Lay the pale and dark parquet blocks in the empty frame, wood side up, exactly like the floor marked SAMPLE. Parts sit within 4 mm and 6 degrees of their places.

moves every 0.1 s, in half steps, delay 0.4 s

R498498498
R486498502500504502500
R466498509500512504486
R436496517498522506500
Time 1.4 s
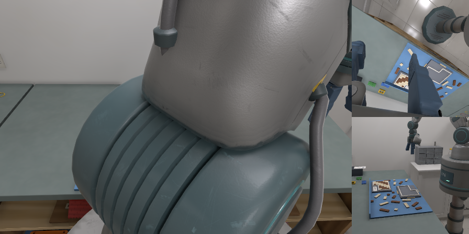C538 R587588359500600499405500469090e544450315

R408496522498534508500
R392498522500540508500
R390498518502540510500
R390498512502542512500
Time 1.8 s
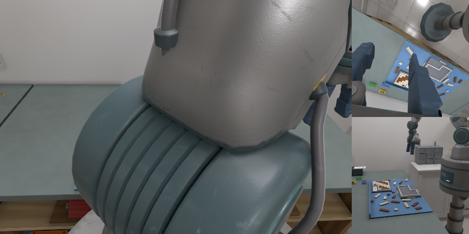C538 R580588361497600499402497478076e541449317

R392496508502542512500
R400498502502538510500
R414498497504532510500
R436498493504524508500
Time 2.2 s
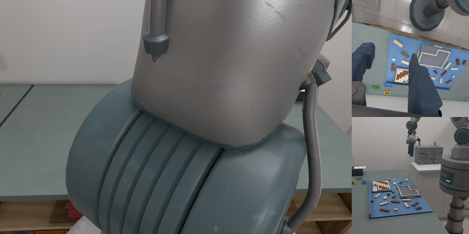C538 R557588366491600500401491508076e532447318

R460496493502516506500
R478496496502510504500
hold
hold
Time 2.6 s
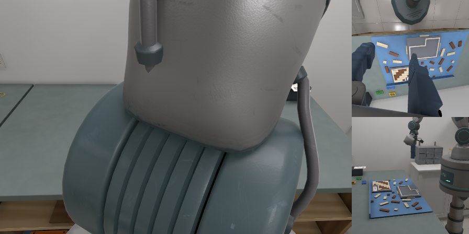C538 R539588366486599504406485532076e525444316

R498498498
hold
hold
R496496496
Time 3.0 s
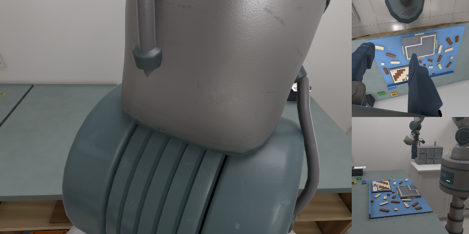C538 R537588366484599506408483536076e524444315

hold
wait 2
B500499500
B499492500
B497479500
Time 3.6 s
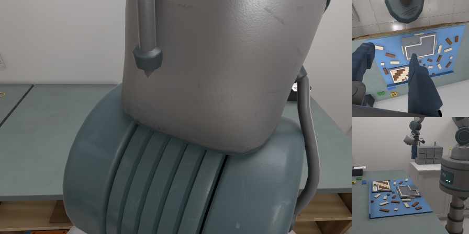C538 R536588366484599506408483536076e524444315

B494464500
B493453500
B492445500
B491441500
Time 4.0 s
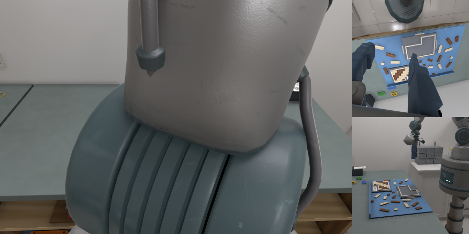C538 R539587367485599506408484536076e528444316

B491440500
B491444500
B493452500
B494463500
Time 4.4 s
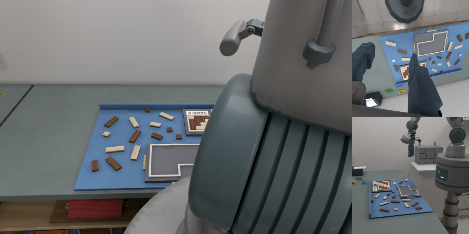C538 R559588370484599506408483536076e544444318

B496476500
B498489500
hold
hold
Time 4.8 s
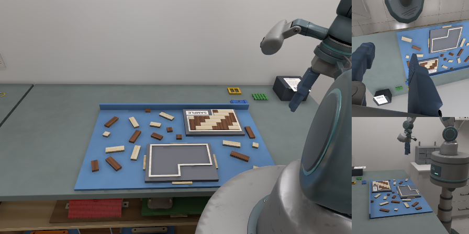C538 R582588373484599506408483536076e567444322

hold
hold
hold
hold
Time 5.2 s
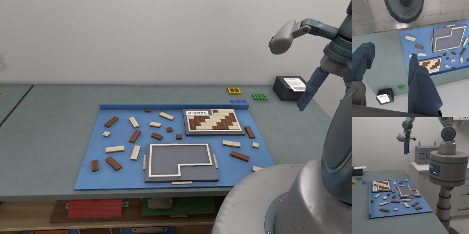C538 R585588374484599506408483536076e573444323

hold
hold
R500504498e500508502
R500516498e500520502
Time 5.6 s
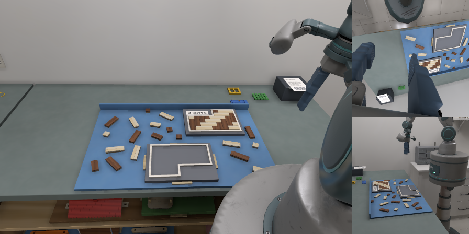C538 R586588374484599506408483536076e574444323

R498530496e500532502
R498540496e502540504
R498550498e504546510
R498548498e504548508
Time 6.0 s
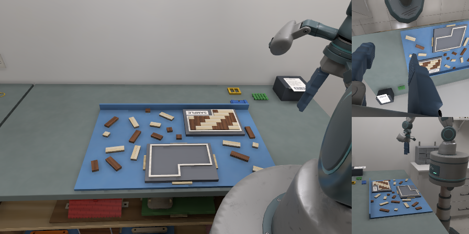C538 R586589374484599506408483536076e574444323

R498542498e500544502
R498536496e500542498
R498538496e500542500
R500538498e500542502
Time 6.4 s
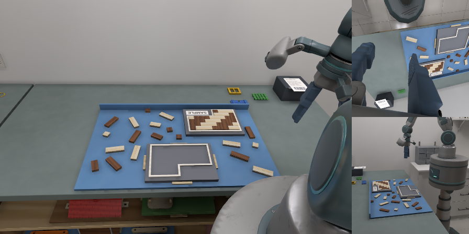C538 R586599374484599505408483536076e574452324

R500540498e502542502
R500538498e500542500
R498538496e500542500
R498538498e500542500
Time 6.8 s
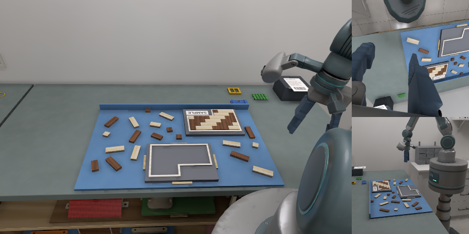C538 R586609374484599506408483536076e574464325

R498540498e500544502
R498540498e500544502
R498534498e498540496
R500522498e496532490
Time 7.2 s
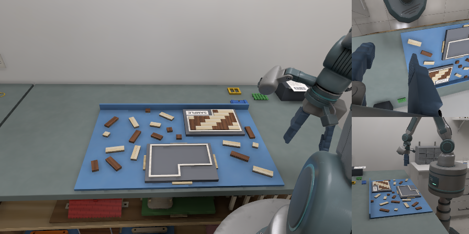C538 R586618374484599506408483536076e574473324

R500508496
hold
hold
hold
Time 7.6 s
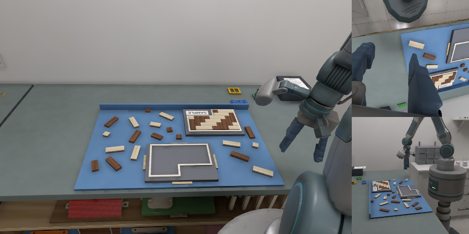C538 R586625374484599506408483536076e574481323

hold
R498498498
hold
Re498506496
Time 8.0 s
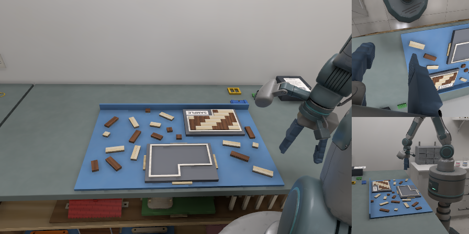C538 R586626374484599506408483536076e574482323

Re494510490
Re492512486
Re492512484
R498496498e490516482
Re488520478
Re488524474
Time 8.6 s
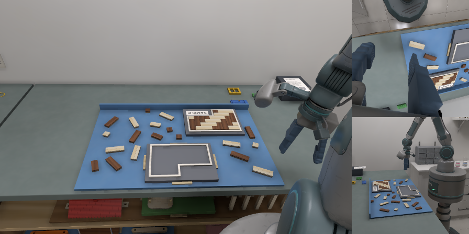C538 R586626374484599506408483536076e573483321

Re486526474
Re486528472
Re486530472
Re486532472
